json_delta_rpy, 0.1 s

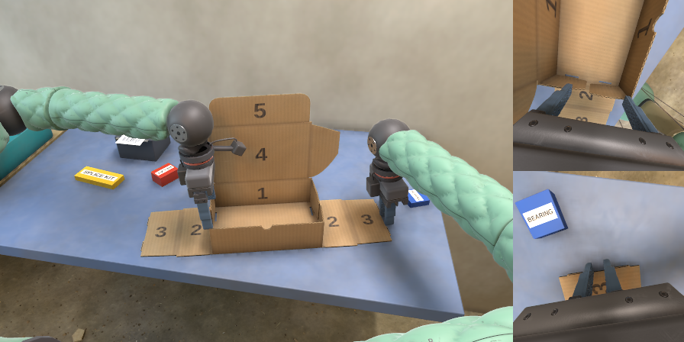R 753 -502 813, 3 -11 -99, -90 -43 2, 20. L 582 -129 884, -1 -8 -100, -93 -35 3, 93. Camera -32 -470 1466, 77 28 -57, 32 -95 -3

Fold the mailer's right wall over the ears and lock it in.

{"right": {"position": {"x": -0.4, "y": 0.4, "z": 2.5}, "rotation": {"roll": 1.2, "pitch": -2.6, "yaw": -0.8}}, "left": {"position": {"x": 0.0, "y": 0.1, "z": 0.0}, "grip": 0.85}}
